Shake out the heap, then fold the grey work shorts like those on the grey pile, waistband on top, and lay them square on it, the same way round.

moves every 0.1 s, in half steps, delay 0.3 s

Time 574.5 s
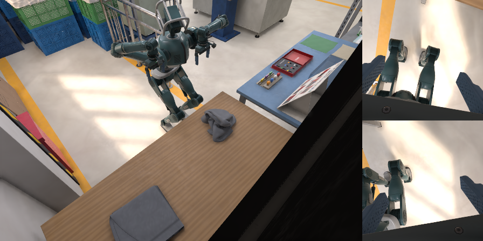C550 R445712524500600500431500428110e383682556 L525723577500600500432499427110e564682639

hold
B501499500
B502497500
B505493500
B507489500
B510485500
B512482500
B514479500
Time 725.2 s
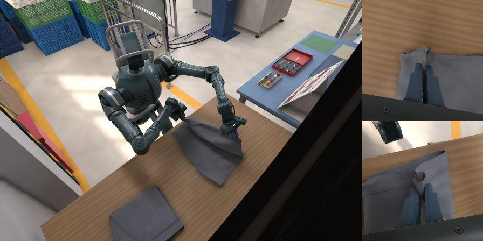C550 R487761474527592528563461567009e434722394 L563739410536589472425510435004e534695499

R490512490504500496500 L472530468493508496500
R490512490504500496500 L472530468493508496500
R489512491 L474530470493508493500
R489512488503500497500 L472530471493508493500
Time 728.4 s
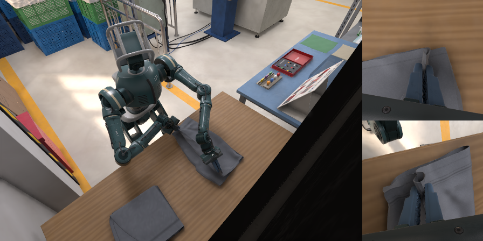C550 R479776464537584540558446561009e410733384 L538773380542576450414516451004e520715481

R493512493504500496500 L486518486502506496500
R494510494504500496500 L490516490500506497500
R496510496503500497500 L492512488
R496508496503500497500 L492514488500504500500
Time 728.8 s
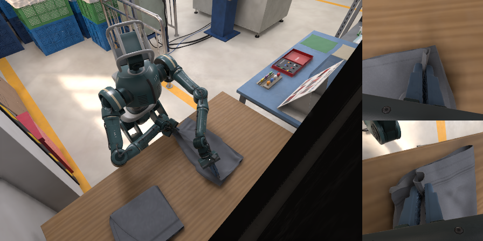C550 R478779462540581542556442559009e405735384 L535777376543575450413520455004e515718477

R496508496504500496500 L492514488501506499500
R494508497504500496500 L493514490
R496506498 L494508494
R499502499 L499502499499502499500
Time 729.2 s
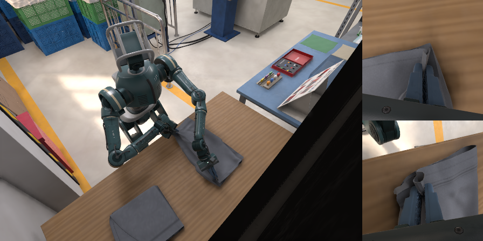C550 R477781461542579544554439557009e401736383 L534780374542575449412521458004e512720475

hold
L501500499
hold
hold
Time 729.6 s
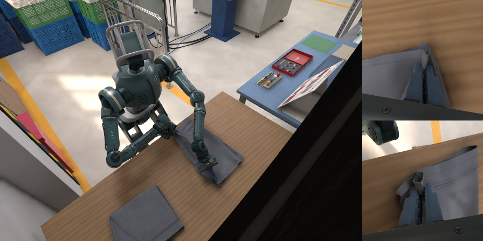C550 R476782461543578546553437557009e398737383 L532781373542574448411522459004e510721474

L500500500500500500500
hold
R501498501 L504494504500498500500e506488500
R504492504499500501500 L514480514500496503500
R506488506497500503500 L522470523501496504500
R507486507497500503500 L523468527501494504500
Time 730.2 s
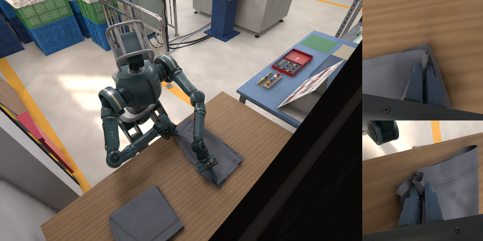C550 R476782461543578546554437557009e398737383 L532781373542575448411522459004e510721474

R505486509497500503500 L522466526501494504500
R505486509497500503500 L522466526501494504500
R507486507497500503500 L522466526501494504500
R507486507497500503500 L522468526500494506500
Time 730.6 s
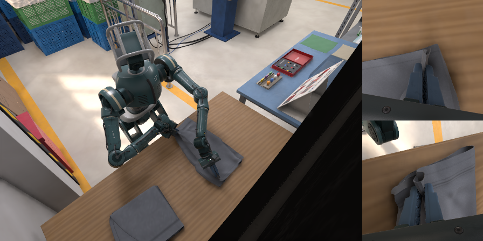C550 R477780462542579544555439557009e401736383 L536776377542576450412520456004e516717478

R506486506497500503500 L522468526500494506500
R507486507497500503500 L522468526501494504500
R507486507496500504500 L523464527503494506500
R508484509496500504500 L528460532503494506500e522468520
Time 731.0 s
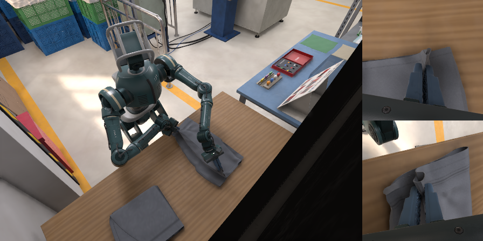C550 R478777464540581542556441559009e406735384 L541769383542577452414517452004e522712483

R510482510497500503500 L530460535506492506500e521468525
R510482510497500503500 L530458535506492506500
R508482509496500504500 L532458533506492506500
R511480509496500504500 L533456535504492504500
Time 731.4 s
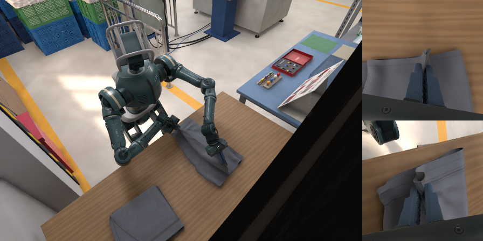C550 R480774465538583540557445560009e411733385 L546761389540579455415514449004e527708488

R510482510496500504500 L532456536504492504500
R510482510497500503500 L532458536506492506500
R510482510497500503500 L530458535506492506500
R510482510497500506500 L530458535504492504500
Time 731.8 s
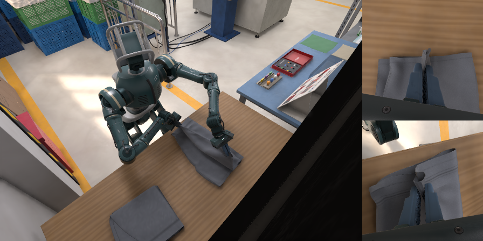C550 R482770467536585538559448562009e417731386 L552752397540582460418512444004e531702494

R510482510496500504500 L532456536504492504500
R510482510497500503500 L530456535504492507500
R506488506497500503500
R500500500499500501500 L494508494499500499500e499496496
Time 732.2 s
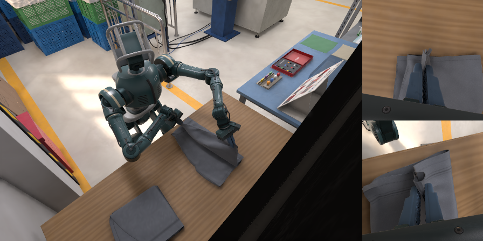C550 R484766469534587535560451563009e423728388 L559743405539585465421511440004e534698499

R496508496 L477532475497504494500
R494510494501500499500 L471538470494506494500
R493510496 L471538470494506494500
R493510496501500499500 L474538470496506496500
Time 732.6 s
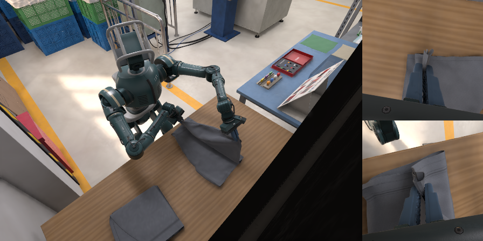C550 R485764471532589533561454564009e426726389 L562738408537587467422510438004e534696501

R494510494 L471538470496506496500
R494510494 L471538470494506494500
R493512496501498499500 L472538471494506494500
R493512496503500497500 L478534474496506496500
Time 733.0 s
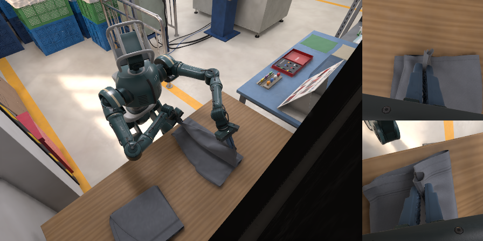C550 R484766470533588534561453564009e424727388 L556746402539584463420511441004e533700497

R493512493503500497500 L481534477497504497500
R494514494503500497500 L479532478497504497500
R494514494503500497500 L479534478497504497500e486512480
R494514494503500497500 L479532475497506497500
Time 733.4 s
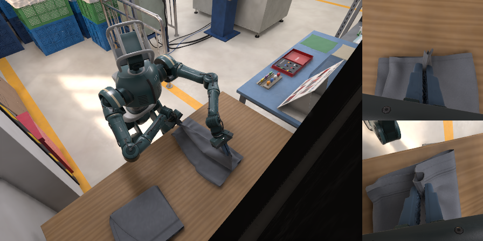C550 R482769468534587535560451563009e421729387 L551754396541581459418513444004e531704493

R494512494503500497500 L481532477
R494514494503500497500 L479534478499504499500
R494514494503500497500 L479534478497506497500
R494512494503500497500 L481534477497506497500
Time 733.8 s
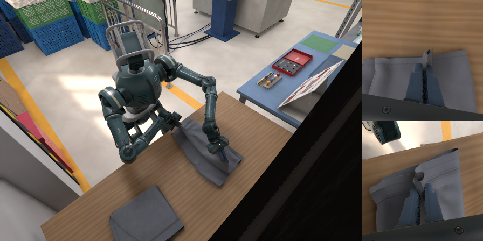C550 R481771467535586537559449562009e417731386 L546761391541580456417513446004e528707489

R494512494503500497500 L482530478499504496500
R494514494504500496500 L486524486
R494514494 L489520491500502497500
R496512496503500497500 L492520491501502499500
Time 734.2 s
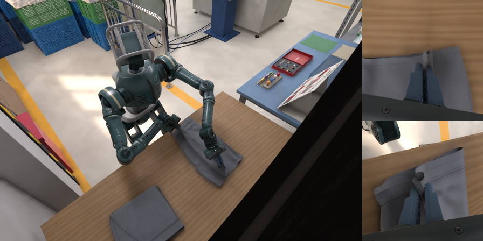C550 R480774466537584539558446561009e413733385 L542769386541579453415514449004e524712485

R496512496503500497500 L490520490501502499500
R494514494503500497500 L490520490503500497500
R496512496503500497500 L490518490502500496500
R496512496503500497500 L490520490
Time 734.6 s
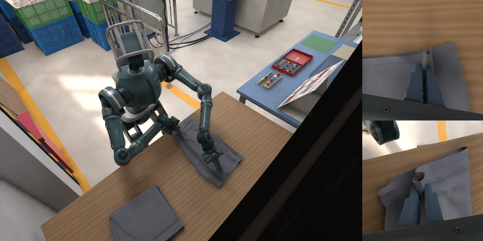C550 R479777465539582541557443560009e409735384 L540774383542578453415516451004e521715482

R496514496503500497500 L492520491501502499500
R496514496503500497500 L492520491501502499500
R497510497503500497500 L493514493
L496508496
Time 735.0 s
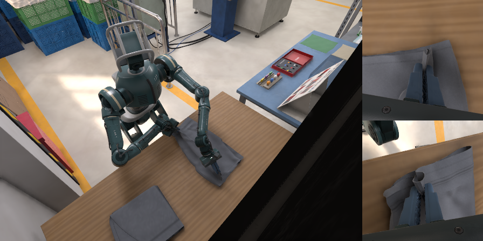C550 R479779464541581543556441558009e405736384 L538777381543578454415518451004e517718479

hold
hold
hold
hold
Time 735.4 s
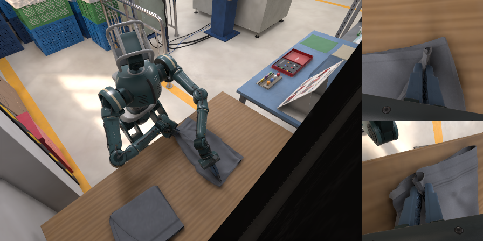C550 R478782463542579544555439557009e402738384 L536781379543578454415519452004e515719477

hold
L500502500
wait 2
R499500499494500506500 L495502491500502500500
R499500499488500511500 L489502486499504501500
R500500497487500512500 L486502483498506504500
R500500497487500512500 L488500481498506504500
R499500499486500514500 L488498481497504503500
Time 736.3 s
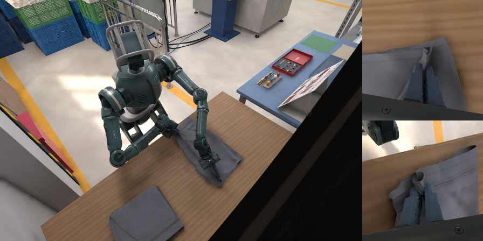C550 R478782463541580543555440558009e403737384 L536781379543578454414519452004e514720477

R499498499486500514496 L486500483496504504510
R499498499488500514500 L490500487497504506505
R497498497488500514508 L495500491497504506512
R496498496487500512500 L494500494497504506500
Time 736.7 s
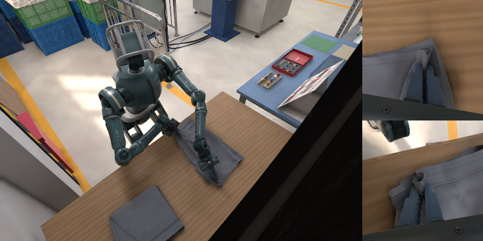C550 R478782463533588534560452564009e411735385 L533781375539578452412516455004e511721475

R496498496487500512511 L494500494497504506520
R497498497487500512500 L494500494497502506500
R496498496487500512500 L493500493497502506500
R490498490490500510500 L489502488497504506500
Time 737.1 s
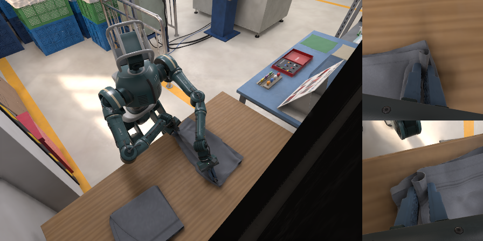C550 R477781462525593526565464568017e418732387 L532781373535578449410512457011e510721474

R486498486493498507500 L483500485497506503500
R482500481494500506500 L481500483497506503500e486496488
R482500481496500507500 L481500483496506504500
R483500483496500507500 L483498483496504504500
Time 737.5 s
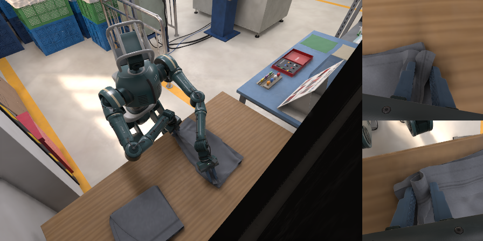C550 R476781461517597517567476570024e424729389 L530781371531579446409507459024e510722474

R485500481494500506500 L481500483497506503500
R482500481494500506500 L481500483497506503500
R482500481494500506500 L481500483496506504500
R483500483494500506500 L481500483496504504500
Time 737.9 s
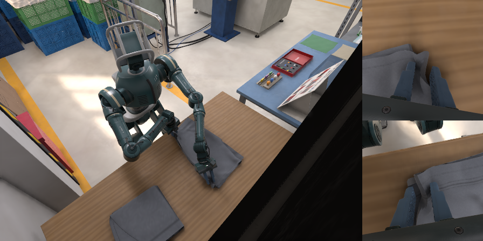C550 R472781457512598513568482571024e422727387 L526781368526578443407504462024e507722472

R483498483494500506504 L485496484497504503504
R489482486 L486482491
R495466489499500501504 L493466504500502500505
R497456491 L496456510
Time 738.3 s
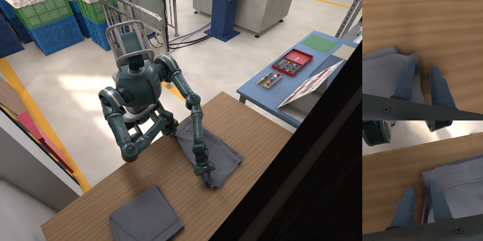C550 R469781453509599509568488572024e420726386 L522781364522577440406501466024e503723470

R497454491500500500504 L497456511500500500503
R499456490 L494456508
R499456490500500500504 L497456508500500500505
R497456491 L496456510e522470512
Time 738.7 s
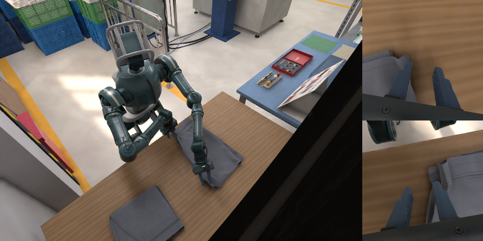C550 R467775450507599507569490572032e419722384 L520775364521577439405500468033e506720471

R497458491 L496460510
R499474496 L497474506
hold
R500500500
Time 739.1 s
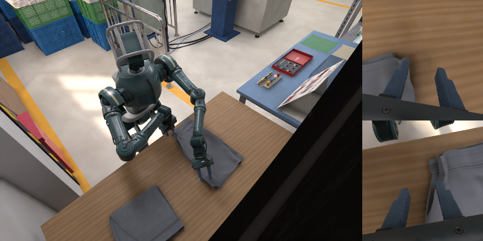C550 R466766448507599507569490572040e418717383 L519766366521577439405500468041e511715473

hold
hold
hold
B501501500
B503507500
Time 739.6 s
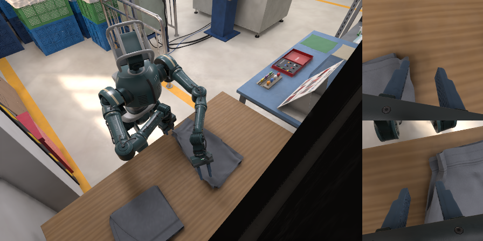C550 R466762447507600507569490572040e418715382 L519762366521577439405500468041e512713474

B507516500
B510525500
B512529500
B512530500
L499500499 B512528500
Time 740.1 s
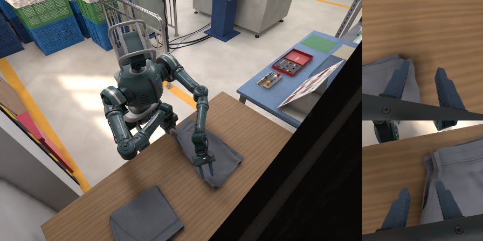C550 R470762449507599507569490572040e421715383 L523762368521577439405500468041e515713475

B510524500
B507517500
hold
hold
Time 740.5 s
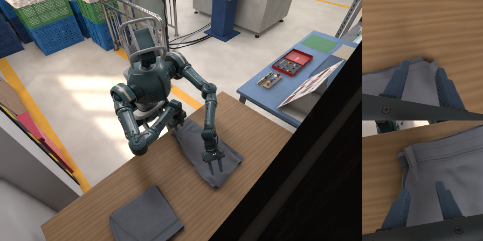C550 R483762455507600507569490572040e433715389 L535762374521577439405500468041e528713481

hold
hold
hold
hold
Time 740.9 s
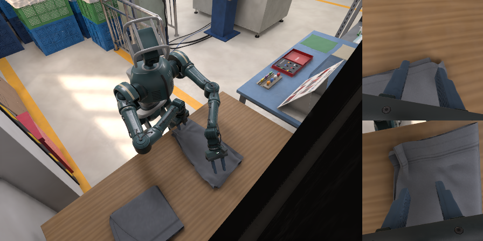C550 R486762456507600507569490572040e438715391 L538762375521577439405500468041e532713483

hold
R494500497499514501500 L498500535506506500500
R489502497498526504503 L495500571513514502503
R486502497498532504500 L498498588516516502500
R485502495498532504500 L497498586516516502504
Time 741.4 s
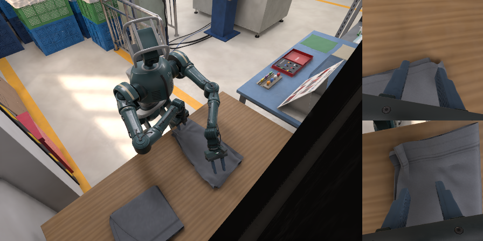C550 R486762456507599507569490572040e437715391 L538763375521577439405500468041e532713482

R485502495497532503500 L495498585516516502500
R486502497497532503503 L495498585517516503505e543484553
R486502497498532504500 L495498588517516503500e538480552
R485502495498532504500 L495500588517516500500
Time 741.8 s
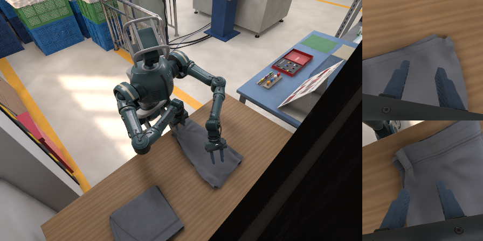C550 R483763455506600505583492556043e436715390 L537762391514582445403502478041e544711494

R485502495498532504500 L495500588517516500500
R486500497498532504503 L497498586517518503503
R486500497498532504500 L497498586517518503500
R486502497498532504500 L495500588518516502500
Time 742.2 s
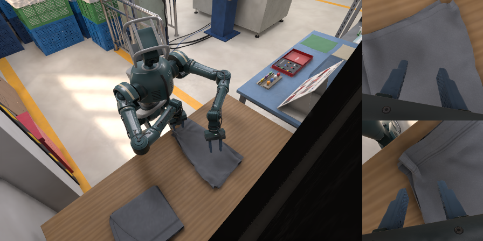C550 R480763454504600503594495535046e435716390 L535762409507588453401502489046e553708506

R485502495498532504500 L495498588518516502500
R486502497498532504503 L494498586516516502503
R491504503499530501500 L480502577511520500500e514490547
R496506507501528499500 L463508568510524499500e508488534
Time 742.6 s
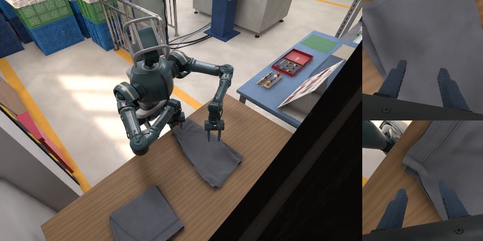C550 R477763453502600501599498511049e434716390 L534762427501593464400502502049e558706518

R500506508504528499500 L453510564509526497500
R500506508504528499500 L452512565510526496503
R501506510501528499500 L455510565509526497500
R500508511501528499504 L453510564509526497500
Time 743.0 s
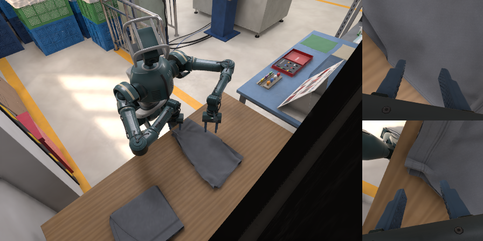C550 R475764453501600501600500491052e433717389 L531762442497596471401501514052e561704527

R500508511503528500500 L453510564509526497500
R500506508504526499500 L455510563507526496500
R500506508503526497500 L455510563507526496500
R500506508503528497503 L455510563509526497504e501498504
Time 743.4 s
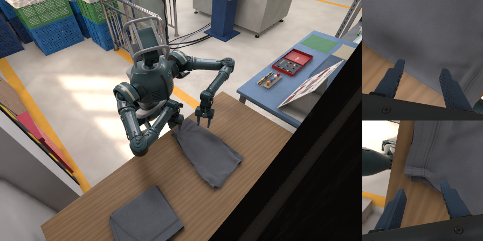C550 R475766456502600503595499468056e433719390 L519764457494598479406502535055e562704532

R501508510504528499500 L453510564509526497500e500494500
R500508508504528499500 L453510564509526497504
R498508510501528499500 L455510563509526497500
R500504508501526499500 L458510560507524499500
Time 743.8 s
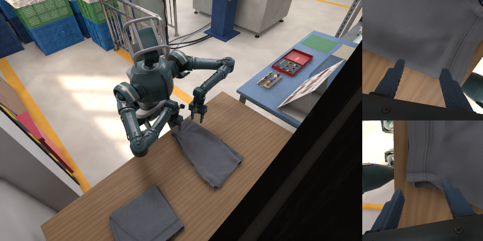C550 R475767458504600506586499449059e433721390 L509766470493599485415502552056e562704534

R500502506501516499500 L474506539504514499500
hold
hold
hold
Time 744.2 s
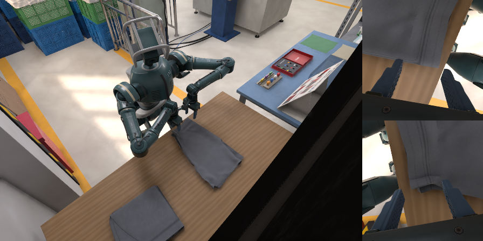C550 R475768460506600507574500433059e433724391 L499769483493599492426500567060e562705533

R500520503497500497500 L499518499497500497500
R497538506494500494497 L496536498494500494496
R496546507494500494500 L493544498494500494500
R497542506494502494500 L493542498493498496500
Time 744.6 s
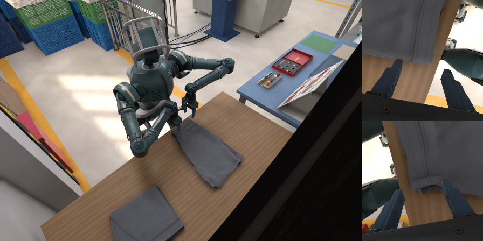C550 R475769460507599507572500431059e433724391 L498769485493600493427500569060e562705533

R497532503 L496532498494498497500
R499522501499500499500 L499522499
R500518500 L501518499
R500518500 L500518500
